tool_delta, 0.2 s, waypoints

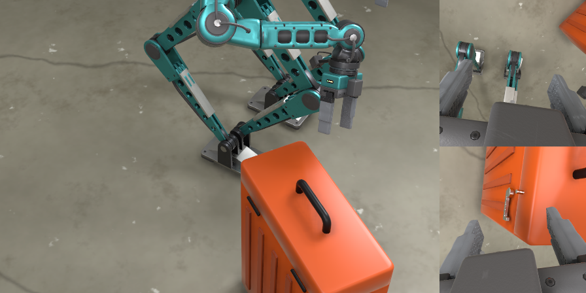R 235 1167 1163, -11 86 -49, -66 -43 -61, 79. L 372 962 1398, 0 100 0, -57 0 -82, 94. Camera 1725, -2 73 69, 100 3 0

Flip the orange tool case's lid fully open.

R502489523482501501500 L500500500
